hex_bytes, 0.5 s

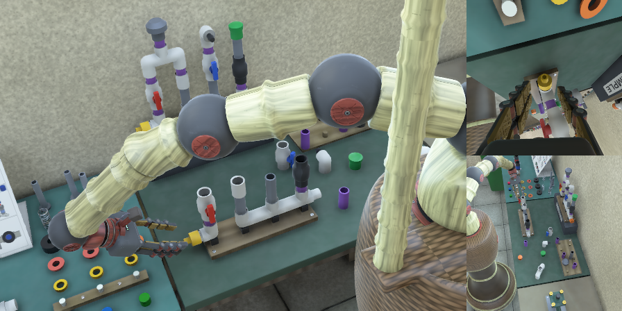R -235 993 874, 63 64 44, -35 -27 90, 49. Base. Camera 1087, -6 65 76, 100 9 0

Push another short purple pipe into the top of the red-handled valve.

3CB56584F8F09CDA0EA73800800800
